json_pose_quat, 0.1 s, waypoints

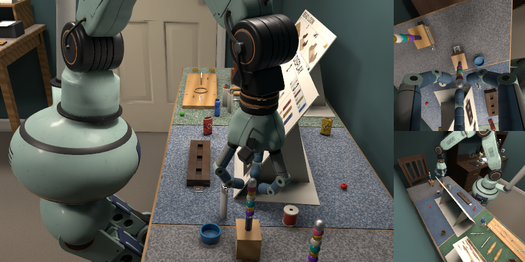R 168 -479 152, 0 0 -100, -38 92 0, 30, tips 0 -23 133, 20 11 132, -20 11 133. Base. Camera -106 -951 548, 30 83 -47, 94 -34 0
{"arm": {"position": [0.168, -0.479, 0.152], "rotation": [0.002, -0.194, 0.981, 0.000], "gripper": 0.030, "thumb": [0.000, -0.023, 0.133], "index": [0.020, 0.011, 0.132], "middle": [-0.020, 0.011, 0.133]}, "base": [0.000, 0.000, 0.000]}

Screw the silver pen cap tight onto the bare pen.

{"arm": {"position": [0.168, -0.478, 0.176], "rotation": [0.002, -0.202, 0.979, -0.001], "gripper": 0.031, "thumb": [0.000, -0.023, 0.132]}, "base": [-0.001, 0.000, 0.000]}
